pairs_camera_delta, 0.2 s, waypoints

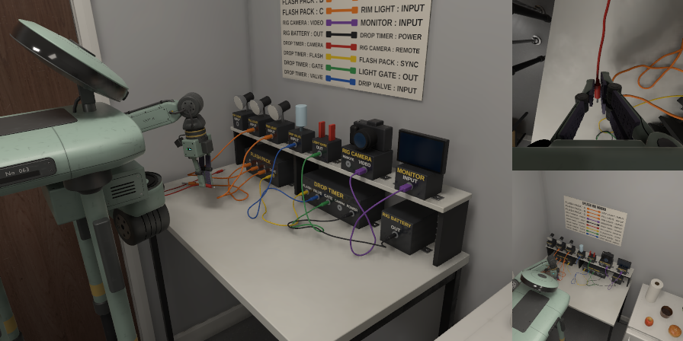R -166 33 1310, 12 93 34, 50 -35 79, 9. Base. Camera 630, -6 -93 -37

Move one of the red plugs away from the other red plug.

position x=+12 y=+47 z=-1 rotation rx=-0.1 ry=+5.3 rz=+1.5 grip=-4 | base forward=+0 left=+0 turn_left=+0.0
